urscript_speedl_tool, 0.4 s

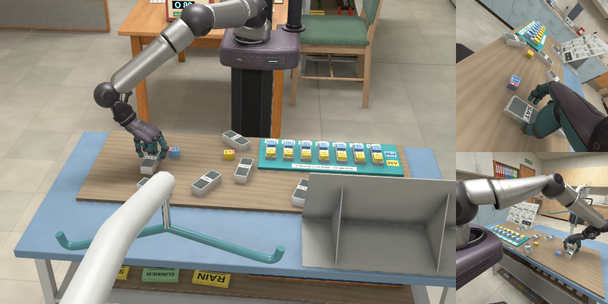R -245 983 1479, 0 100 0, 98 0 -18, 47, tips 15 16 125, 24 77 125, 6 78 125, -10 40 66, -21 39 60. Base. Camera 1037, 0 55 83, 100 0 0

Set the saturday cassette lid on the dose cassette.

speedl(in_tool([0.000, -0.001, 0.011, 0.00, 0.00, 0.00]), a=5)
rq_move(170)
set_thumb([0.000, 0.013, 0.000])
set_index([0.000, -0.014, 0.000])
set_middle([0.000, -0.014, 0.000])
set_ring([0.000, 0.000, 0.000])
set_little([0.000, 0.000, 0.000])
set_base([0.000, 0.000, 0.000])
